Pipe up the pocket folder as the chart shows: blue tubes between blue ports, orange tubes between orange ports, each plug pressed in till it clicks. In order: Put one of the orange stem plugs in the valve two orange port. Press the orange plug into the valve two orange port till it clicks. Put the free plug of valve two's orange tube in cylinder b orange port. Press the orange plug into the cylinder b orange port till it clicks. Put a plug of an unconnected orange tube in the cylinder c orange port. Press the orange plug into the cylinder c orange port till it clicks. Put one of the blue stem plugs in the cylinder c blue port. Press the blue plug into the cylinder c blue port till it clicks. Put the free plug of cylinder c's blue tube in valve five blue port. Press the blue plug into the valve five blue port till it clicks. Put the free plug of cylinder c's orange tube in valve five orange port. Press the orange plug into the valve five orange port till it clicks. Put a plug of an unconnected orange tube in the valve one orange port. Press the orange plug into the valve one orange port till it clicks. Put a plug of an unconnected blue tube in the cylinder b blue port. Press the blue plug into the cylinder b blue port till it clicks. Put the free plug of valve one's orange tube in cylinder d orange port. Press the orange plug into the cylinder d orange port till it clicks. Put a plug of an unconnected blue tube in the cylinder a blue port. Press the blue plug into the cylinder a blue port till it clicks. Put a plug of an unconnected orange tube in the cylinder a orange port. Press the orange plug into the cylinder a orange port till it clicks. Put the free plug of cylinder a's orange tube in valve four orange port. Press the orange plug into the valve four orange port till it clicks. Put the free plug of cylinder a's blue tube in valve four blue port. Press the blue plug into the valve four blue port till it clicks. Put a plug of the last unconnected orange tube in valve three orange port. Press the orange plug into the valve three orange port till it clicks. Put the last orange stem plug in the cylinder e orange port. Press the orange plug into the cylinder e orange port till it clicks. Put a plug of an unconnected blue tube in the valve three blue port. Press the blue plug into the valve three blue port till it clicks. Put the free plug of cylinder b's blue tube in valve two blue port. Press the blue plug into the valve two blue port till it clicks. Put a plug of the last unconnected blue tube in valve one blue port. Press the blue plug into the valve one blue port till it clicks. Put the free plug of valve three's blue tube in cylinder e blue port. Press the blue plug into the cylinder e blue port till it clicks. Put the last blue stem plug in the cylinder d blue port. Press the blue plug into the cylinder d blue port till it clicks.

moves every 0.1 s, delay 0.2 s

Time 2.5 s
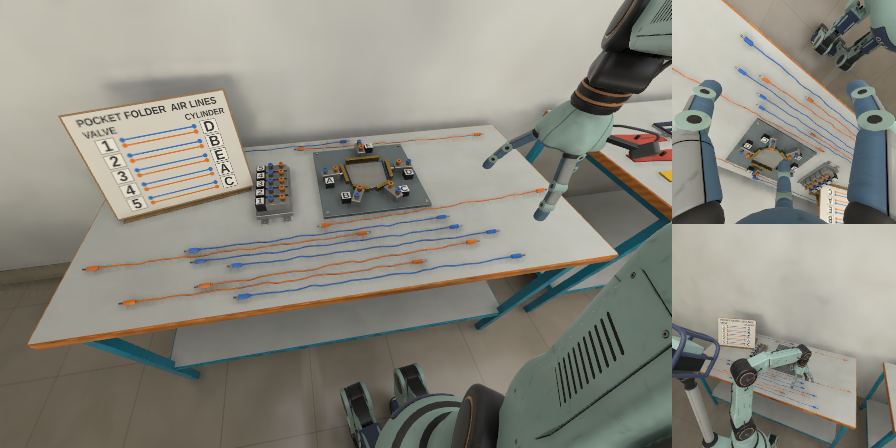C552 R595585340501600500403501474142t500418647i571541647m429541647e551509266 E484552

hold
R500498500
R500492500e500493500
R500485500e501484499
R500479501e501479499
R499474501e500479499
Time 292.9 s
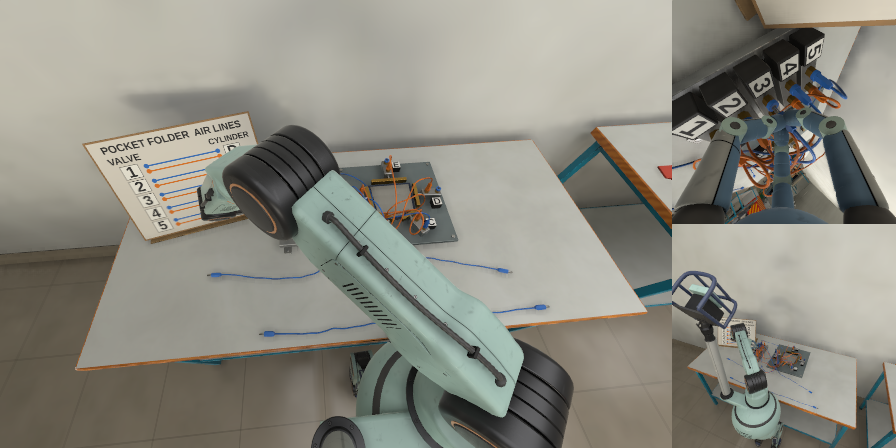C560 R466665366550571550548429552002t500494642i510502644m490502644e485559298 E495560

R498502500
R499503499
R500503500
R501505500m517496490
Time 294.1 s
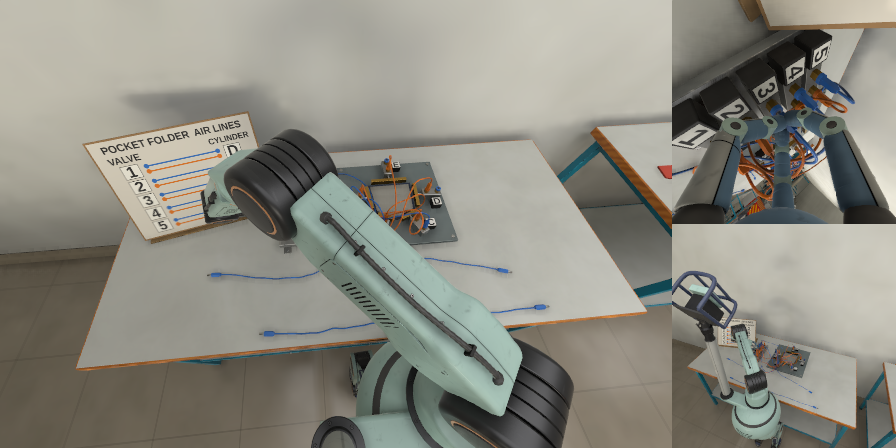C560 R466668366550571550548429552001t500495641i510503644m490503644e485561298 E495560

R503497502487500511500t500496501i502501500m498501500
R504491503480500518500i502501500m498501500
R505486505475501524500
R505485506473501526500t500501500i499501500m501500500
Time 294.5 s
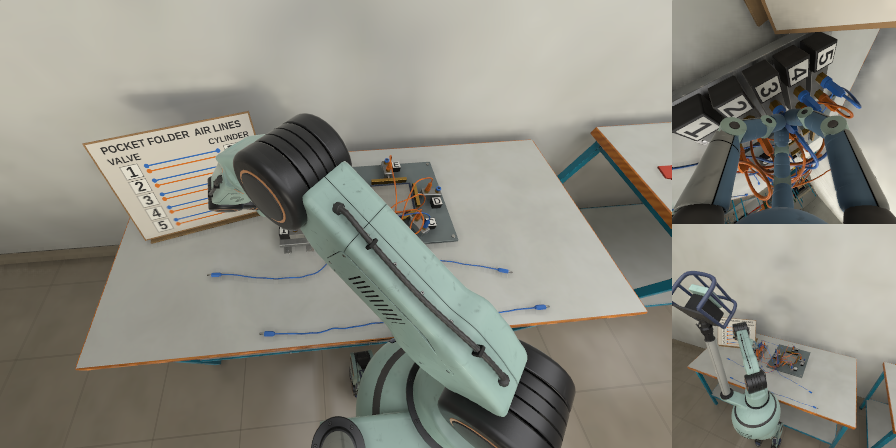C560 R467667366540582540556443560005t500493642i512503644m488503644e489557300 E495560

R505487507475500524500
R504489507480500520500t500497504i497502502m502502502
R502493504488500512500m502502502
Rt500498504m502501502
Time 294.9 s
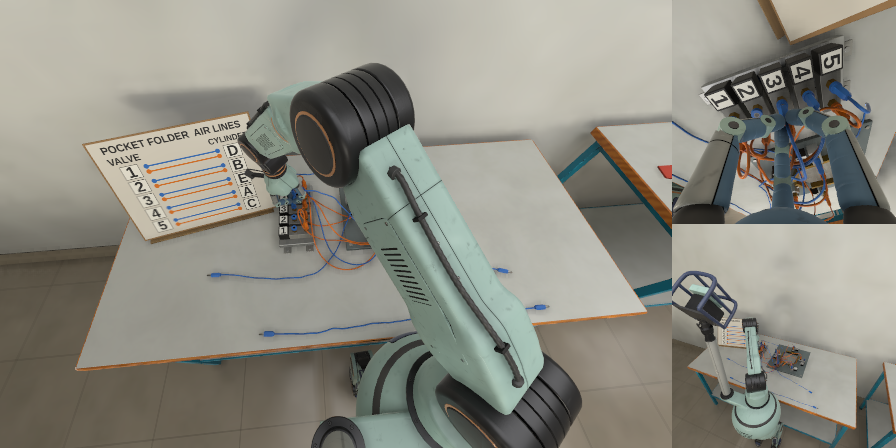C560 R468662367508599507569490572005t500493642i512504645m488504644e504547307 E495560

R499500500499500501500t500502501i496498500m504499500
R500500500t500504500i496498500m504498500
Rt500505500i496498500m505498500
R500501500t500504500i495498500m505498500
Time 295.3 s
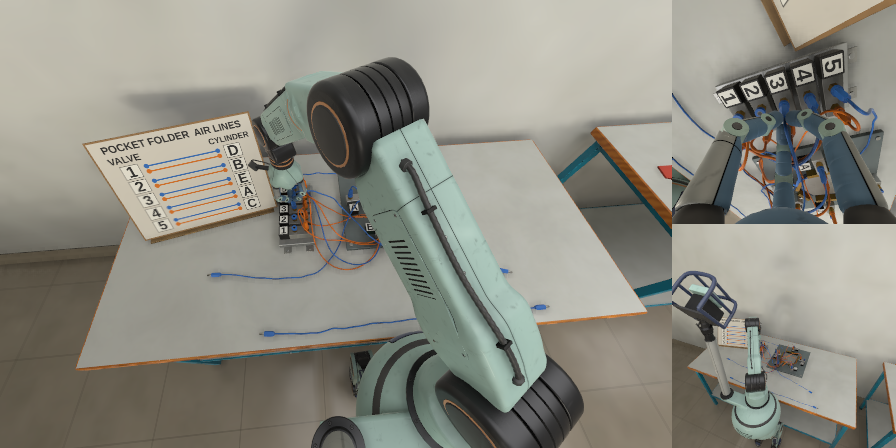C560 R468661368500600500569500572004t500491647i509505647m491505647e509547310 E495560

R499505499t500505500i495497500m506497500
R499509499t500506499i494497499m502499499
R500512499t500503499i495498498m504498498
R500514499t500514492i483491488m517490489
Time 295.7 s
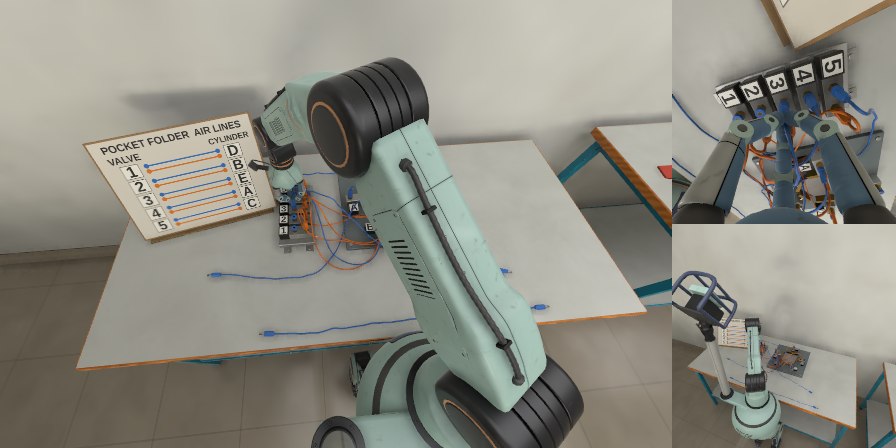C560 R468661368500600500569500572001t500493648i508504649m492504648e508547310 E495560

Rt500522486i472483478m528483479
R500508500t500527480i466480468m535479469
Rt500527481i467480469
Rm534479470
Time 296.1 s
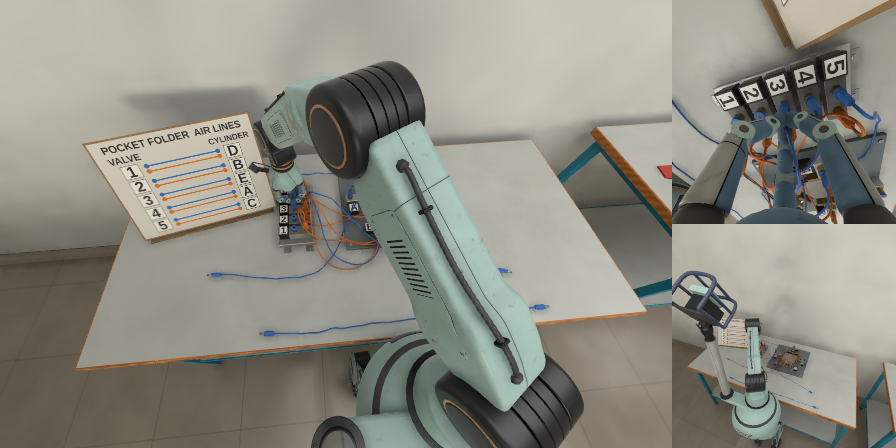C560 R468663368500600500569500572000t500495647i505504647m493506647e508548310 E495560

Rt500526482i468481471m533479471
R501503500t500516488i478486480m524484480
R501498500t500496497i498498494m503496494
R500494500t500482500i514507499m488505499
R500489500t500481500i517510500m485508500
R500478500t500483502i517511501m484509501
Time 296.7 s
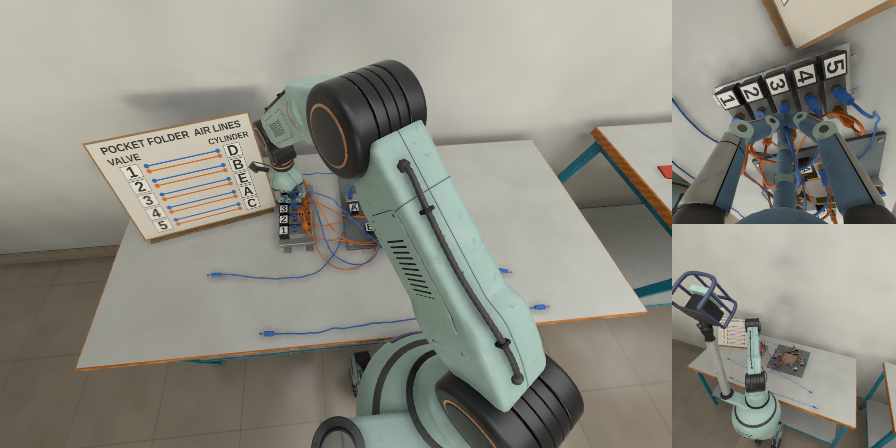C560 R468662368500600500569500572000t500494646i505503646m493505646e508548310 E495560

R500472499t500494501i509505501m492505501
R500468500i502501501m498502501
R499468499t500501500
R494472493499501501500m501499500
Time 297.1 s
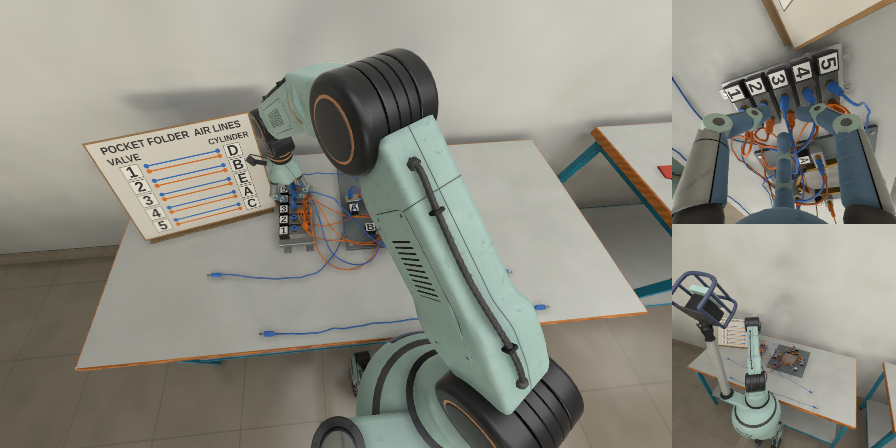C560 R468654368500600500569500572035t500475647i522513646m478513646e510544307 E495560

R487478485499502502500
R477488473497505506500
R469496463495510510500
R466502459494513513500
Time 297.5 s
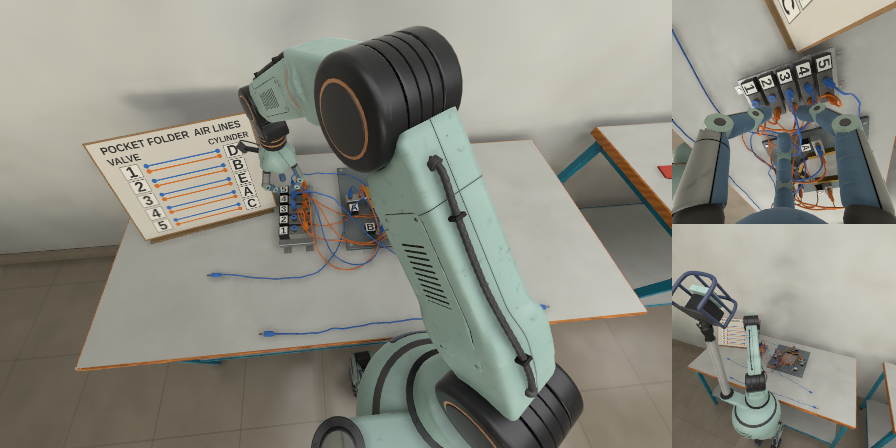C560 R465642364498600500570501571033t500476647i521512647m478512647e511537303 E495560

R464504457492516515500
R464506457491518517500
R465509457491518518500
R467514460491518519500
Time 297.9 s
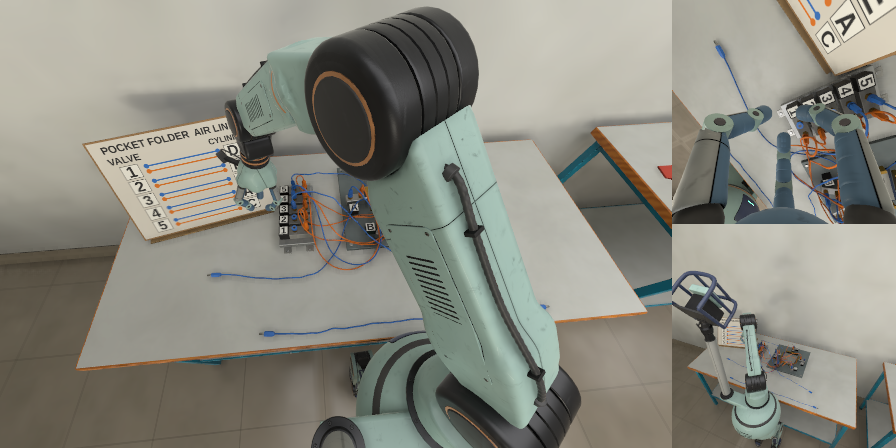C560 R449641347479598493580521556033t500476647i521512647m479512646e510532296 E495560

R469520463492517518500
R475525470493516515500
R481528476494513513500
R485530481495511512500
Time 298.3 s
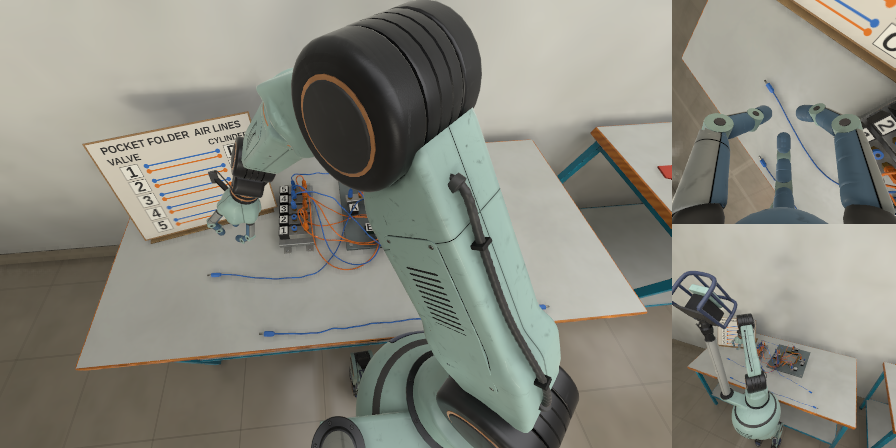C560 R433647330452587491582548530033t500476647i521512647m479512646e508530292 E495560

R486534483495511511500
R485538485495510510500
R483541487496509509500
R485538492498506505500
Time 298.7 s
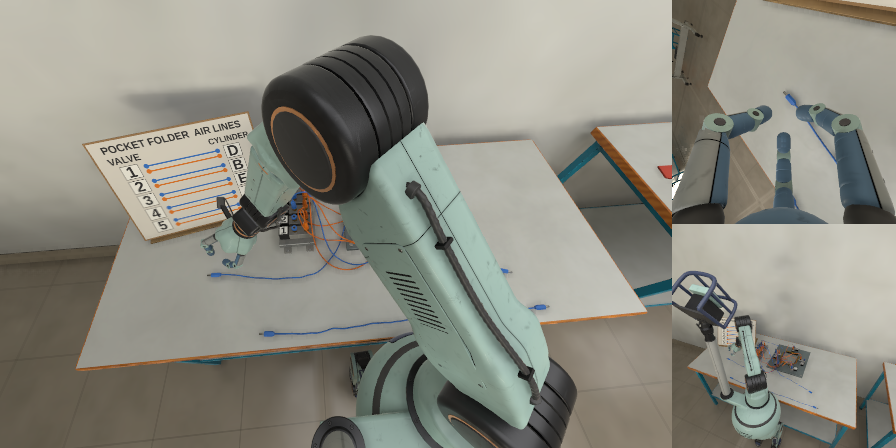C560 R425660320436577495576564511033t500476647i521512647m479512646e501537294 E495560

R488533496499503502500
R493519498500501501500
hold
hold
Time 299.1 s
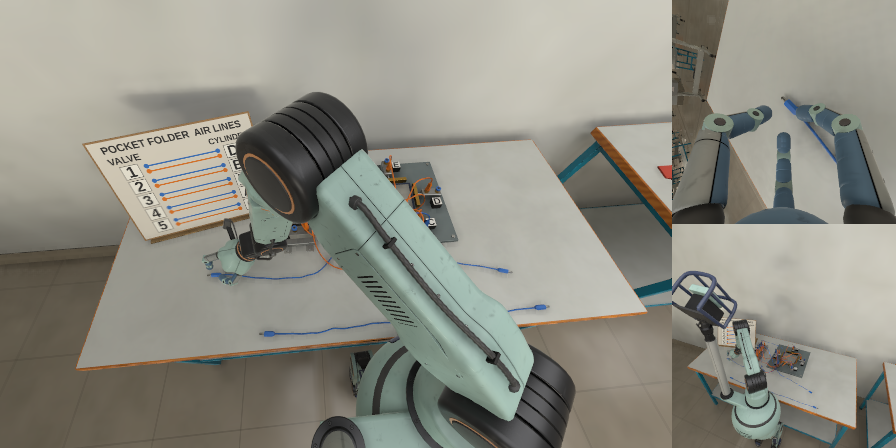C560 R418676316430571498571570502033t500476647i521512647m479512646e491551298 E495560

hold
hold
R495506500
R490512501
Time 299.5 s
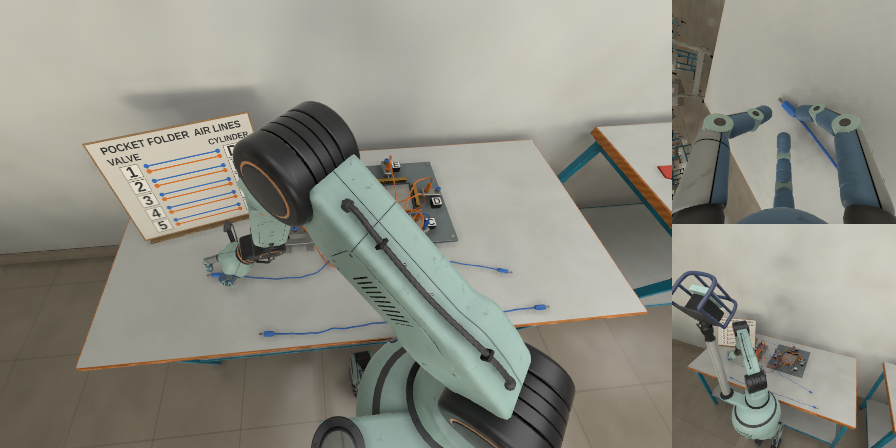C560 R418677316429571498571571502033t500476647i521512647m479512646e490552298 E495560

R488514501
R489512500t500506500i494497500m505498500
R493509499t500512500i489494500m510495500
R496506500t500512500m510494500
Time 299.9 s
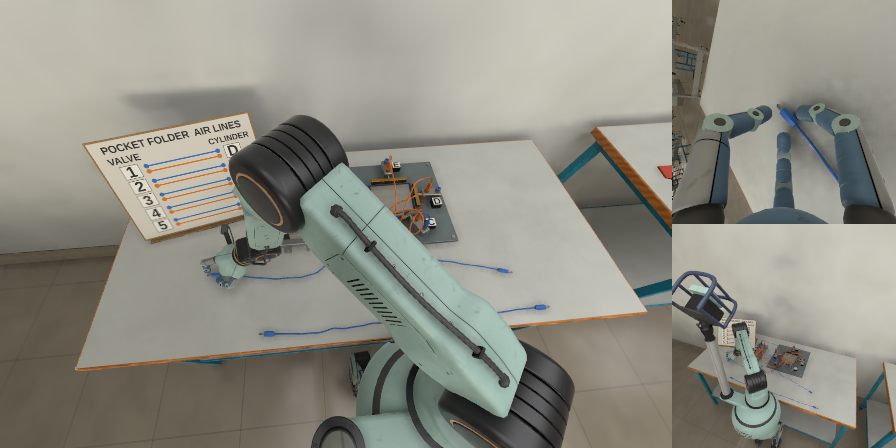C560 R414682316429571498571571502033t500476647i521512647m479512646e488557299 E495560

R499505500t500503499i495497498m504498499
R500504500t500507496i490494494m510495495
Rt500511494i484492490m516492491
Rt500514493i480491488m519491489
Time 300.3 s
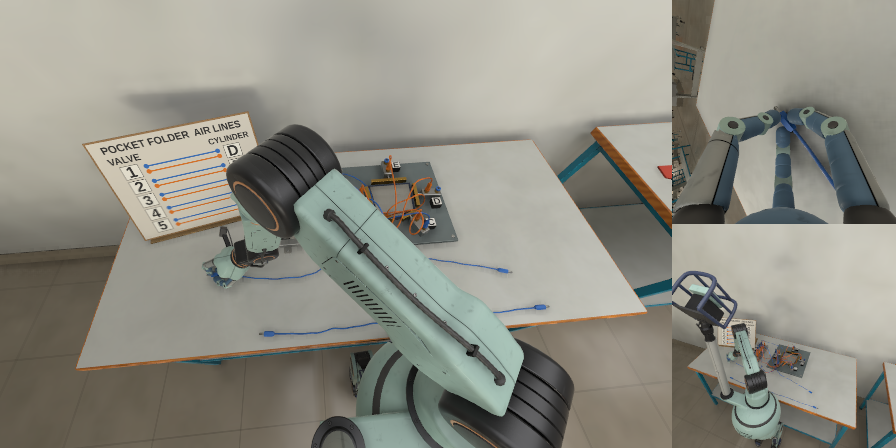C560 R412684316429571498571571502013t500486646i513506646m486506646e486560299 E495560

hold
Rt500507496m517495490
hold
hold
Ri483494490
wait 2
R502489500m516496491
